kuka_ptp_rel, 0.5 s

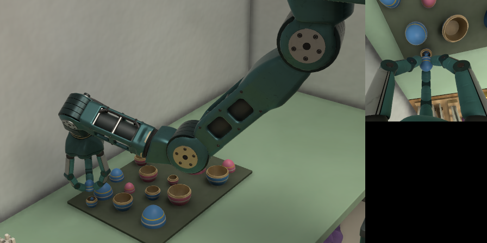R joints -10 35 73 -36 -88 -121, 598 24 77, 0 0 -100, -59 81 0, 20, tips 0 -18 152, 16 9 152, -17 10 152. Torso joints 707. Base. Camera -201 954 869, 44 -77 -46, -88 -48 -3

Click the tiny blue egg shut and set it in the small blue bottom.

PTP_REL {A1 0.04, A2 -0.78, A3 -4.90, A4 -0.27, A5 4.64, A6 3.29}
GRIP(5.8)
